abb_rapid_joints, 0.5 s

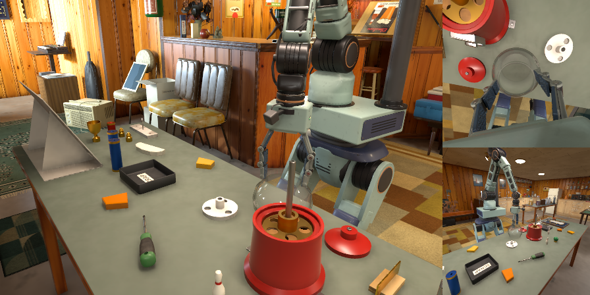R joints -11 21 14 137 -14 23 4, 329 130 129, 1 0 -100, 54 -84 1, 91. Torso joints 380. Base. Camera 864 665 486, -51 -78 -36, -84 55 0
MoveAbsJ [-10.5,21.4,14.3,136.7,-14.0,23.0,4.2], vmax, fine, tool0;
g_MoveTo 90.8;
Set_torso [379.6];
Set_base [0.0,0.0,0.0];

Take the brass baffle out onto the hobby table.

MoveAbsJ [-10.7,21.6,14.1,136.8,-14.2,22.6,4.4], vmax, fine, tool0;
g_MoveTo 109.0;
Set_base [-0.1,0.0,0.0];
